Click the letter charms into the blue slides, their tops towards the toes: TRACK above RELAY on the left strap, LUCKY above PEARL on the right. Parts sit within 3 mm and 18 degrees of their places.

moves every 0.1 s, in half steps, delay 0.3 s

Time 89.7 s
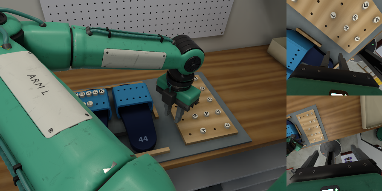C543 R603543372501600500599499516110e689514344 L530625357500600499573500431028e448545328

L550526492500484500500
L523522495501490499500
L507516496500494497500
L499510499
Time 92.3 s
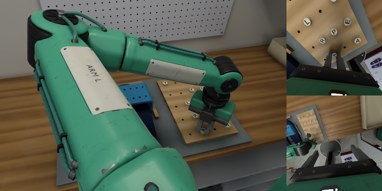C543 R603543372501600500599499516110e689513344 L549635354500600499586500448016e462551339

L482454501500510500500
L460448504500516500500
L436448507500520500500e445470458
L415454511500524500500e433472445
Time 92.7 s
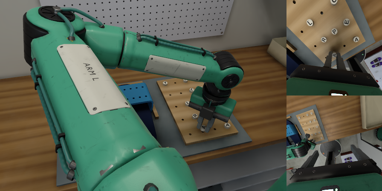C543 R604543372501600500599499516110e689513344 L547629355500600499584500446015e460548337

L402462514500526500500e428482436
L397468515500526500500e429488432
L399472514500524500500
L399476514500524500500
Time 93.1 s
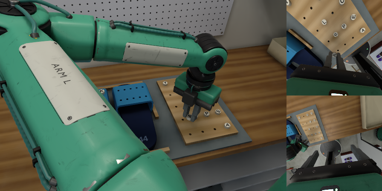C543 R604543372501600500599499516110e689514344 L533620357500600500575500434015e450543330

L395478515500526500500
L395482515501526501500
L395484515501526501500e457504436
L395488515500526503500e466498442
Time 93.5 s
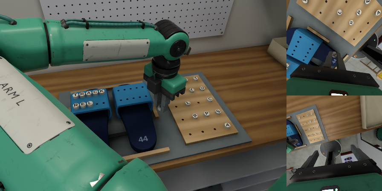C543 R603543372501600500599499516110e689514344 L509614361501600499560499420015e432542311

L395490515500526500500
L397494515500526500500
L405500514500526500500
L420504514501522501500
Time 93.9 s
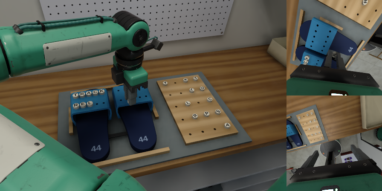C543 R603543372501600500599499516110e689514344 L486612364500600500544499410015e424543297

L439508510501518501500
L459510505501514501500
L477512502e500502500
L489508500500504500500e500496500
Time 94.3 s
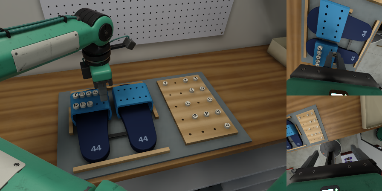C543 R603543372501600500599499516110e689514344 L470613367501600500531499405015e420546290

L497504500
hold
hold
hold
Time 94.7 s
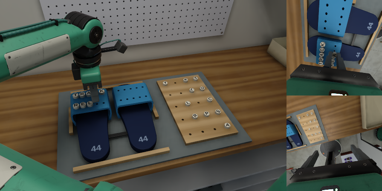C543 R603543372501600500599499516110e689513344 L465615368501600500525500403015e419546288

hold
hold
L503498497
hold
L503498497
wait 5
L501506499
L501514499
L501522499
L501520499
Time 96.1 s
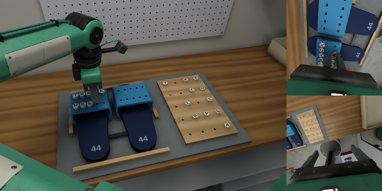C543 R603543372501600500599499516110e689514344 L466615368500600500525500403015e419547289

L501512499
hold
hold
hold
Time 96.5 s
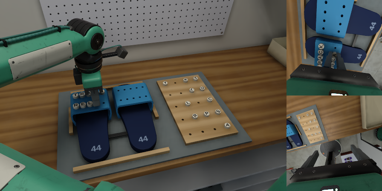C543 R603543372501600500599499516110e689514344 L466620368501600500525499403015e420548289

L501512499
L501524499
L501526499
L501522499
L501510499
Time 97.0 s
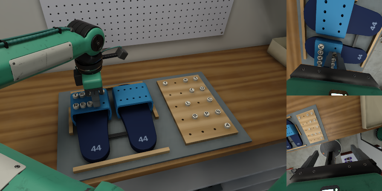C543 R603543371501600500599499516110e689514345 L466620368500600500525500403015e420548289

L501496499
L501492499500502500500
hold
hold
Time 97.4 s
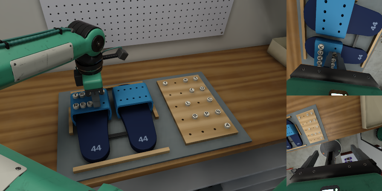C543 R603543372501600500599499516110e689514345 L466620368500600500525500403015e420548289

hold
hold
hold
hold
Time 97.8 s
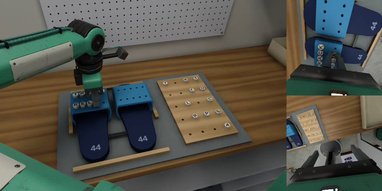C543 R603543372501600500599499516110e689514344 L466620368500600500524500403015e420548289

hold
hold
L503496497
L503500497
hold
L503500497500500500513
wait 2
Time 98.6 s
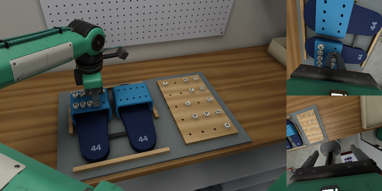C543 R603543372501600500599499516110e689514344 L466620368500600500525500403015e420548289

L501500499
L501498499
L501488499
L503476500
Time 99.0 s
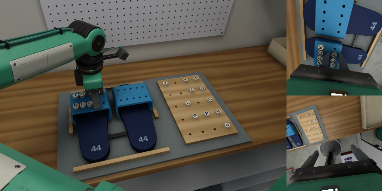C543 R603543372501600500599499516110e689514344 L466620368500600500525500403028e420548289

L518468511
L540468526e521480543
L562474544e533476565
L577480554
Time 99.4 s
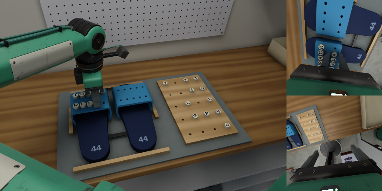C543 R603543372501600500599499516110e689514344 L466617368500600500525500403028e420547290

L585488560
L591494563
L592500565
L592504565e573496588
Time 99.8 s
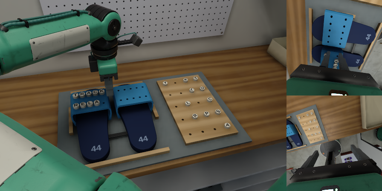C543 R603543372501600500599499516110e689514344 L480613378500600500525500403028e428544305

L591512563
L589516562
L587528562
L582538560e585522569
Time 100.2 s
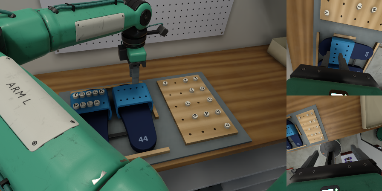C543 R603543372501600500599499516110e689514344 L499613392500600499525499403028e443543323

L570552550
L555560539
L533560524
L515552511
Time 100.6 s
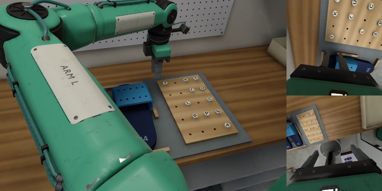C543 R603543372501600500599499516110e689514344 L517620405500600499525499403028e459548337

L504536502
L500522497
L500510497
L500506497
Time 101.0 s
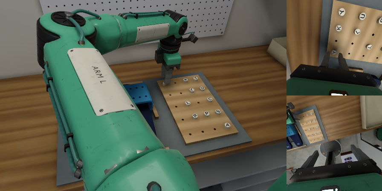C543 R604543372501600500599499516110e689514344 L523632410500600499525499403028e465555341

hold
L499498499
hold
hold
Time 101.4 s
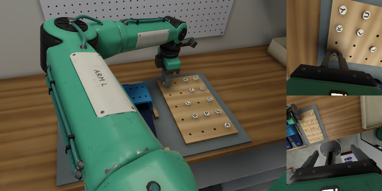C543 R603543372501600500599499516110e689514344 L523635410500600500525500403028e465556341

hold
hold
L497498497
hold
L497498497
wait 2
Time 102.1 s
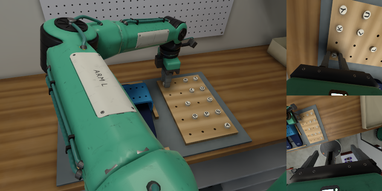C543 R604543372501600500599499516110e689514344 L523635410500600500525500403028e465556341

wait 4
L499498499500500500472
hold
hold
hold
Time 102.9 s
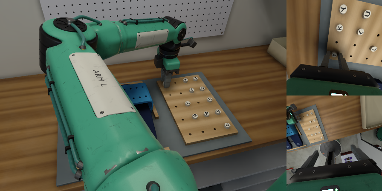C543 R603543372501600500599499516110e689514344 L523635410500600500525500403025e465556340

L500494497
L500484497
L499466496e499482499
L495448494e497468497
L484434485
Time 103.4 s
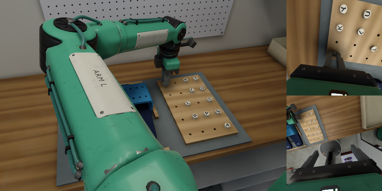C543 R603543372501600500599499516110e689514344 L523634410500600499525499403015e465555340

L466428472
L449430460
L433442448
L426456440e430480445
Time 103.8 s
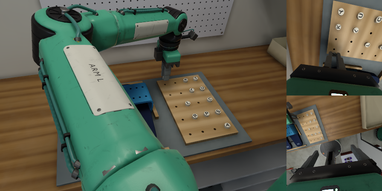C543 R604543372501600500599499516110e689514344 L521625408500600500525500403015e463550339

L422468436e429482438
L418480434e431490433
L417490433e435496429
L417492433
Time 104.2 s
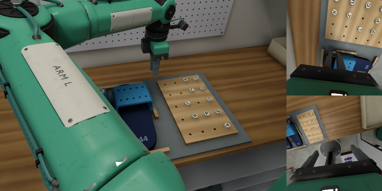C543 R603543372501600500599499516110e689513344 L507612397500600500525500403015e445542325

L418498434
L421504437
L426510440
L437512446
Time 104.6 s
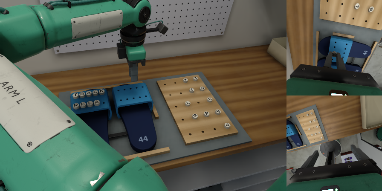C543 R603543372501600500599499516110e689514344 L491610385500600500525500403015e434542313

L451514458e475508452
L469514472
L482512484
L492508491
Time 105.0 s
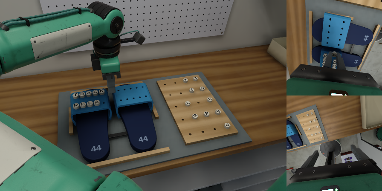C543 R603543372501600500599499516110e689514344 L476612373500600500525500403015e424545297

L497504497
L500502497
hold
hold
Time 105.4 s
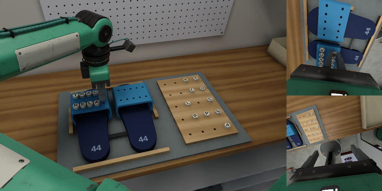C543 R603543372501600500599499516110e689514344 L470615369500600500524500403015e421546292

hold
hold
hold
L504498499
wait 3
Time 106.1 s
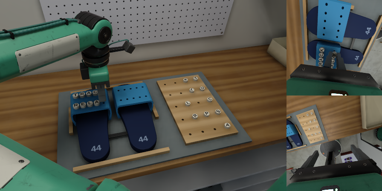C543 R603543372501600500599499516110e689514344 L471615369500600500525500403015e421546292

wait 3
L501506499
L501516499
L501522499
L501520499
L501512499
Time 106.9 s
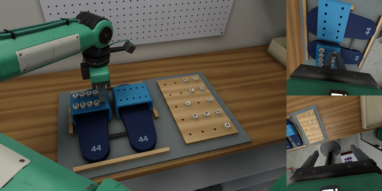C543 R603543372501600500599499516110e689514344 L471616369500600500525500403015e421546292

L501506499
hold
hold
L501514499
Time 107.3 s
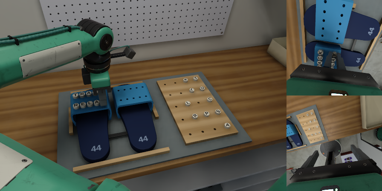C543 R603543372501600500599499516110e689514344 L471620369500600500525500403015e421548293

L501524499
L501526499
L501522499
L501510499
L501496499
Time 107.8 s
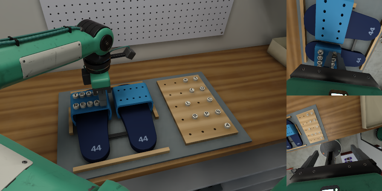C543 R603543371501600500599499516110e689514345 L471620369499600500525501403015e421548293

L501492499
hold
L503492497
hold
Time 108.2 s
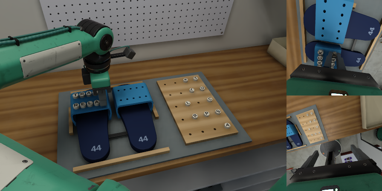C543 R603543372501600500599499516110e689514345 L471620369500600499525499403015e421548293

hold
hold
hold
hold
hold
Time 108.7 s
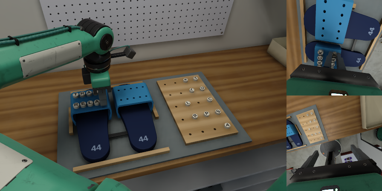C543 R603543372501600500599499516110e689514344 L471620369500600500525500403015e421548293

L501496499
L504500499
hold
L503500497500500500513
Le504494507
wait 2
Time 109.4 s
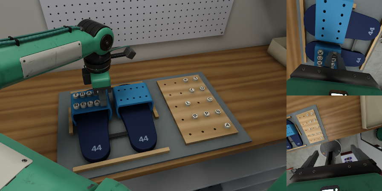C543 R603543372501600500599499516110e689514344 L471620369500600500525500403015e421548293

L501498499
L501488499
L503476500
L517466504500504500500
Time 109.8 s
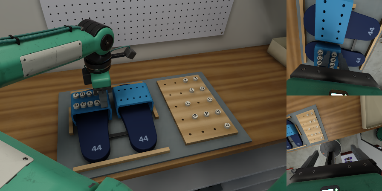C543 R603543372501600500599499516110e689514344 L471620369500600500525500403028e421547293

L535462511500510500500
L563468524500518500500
L582482533500520500500e540482570
L596498537500522500500
